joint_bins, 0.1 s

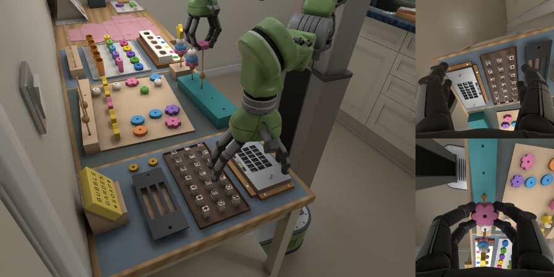R joints -30 -62 80 101 105 165 125, 277 -84 212, 1 1 -100, 99 17 1, 29, tips 19 -22 146, 18 22 146, -18 23 146, -18 -23 146. L joints 40 -32 73 69 124 143 -107, 347 424 148, 0 0 -100, 98 -18 0, 126, tips 18 74 147, 18 -74 147, -18 -74 147, -18 74 147. Torso joints 847. Base. Camera 581 799 576, -27 -72 -64, -94 34 2

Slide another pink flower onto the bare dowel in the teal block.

126 131 123 130 129 127 131 28 128 128 128 128 128 128 128 128 128 128 128 128 128 128 128 128 128 128 128 255 128 128 128 128 128 128 128 128 128 128 128 128 128 128 128 128
